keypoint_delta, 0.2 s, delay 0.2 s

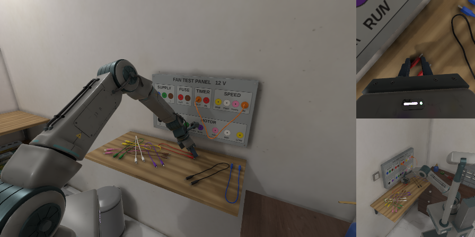R 95 472 774, 48 86 18, 34 0 -94, 29. Base. Camera 487, 1 34 94, 100 -2 0

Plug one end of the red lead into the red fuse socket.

R499505502509500476490500529 B500500500
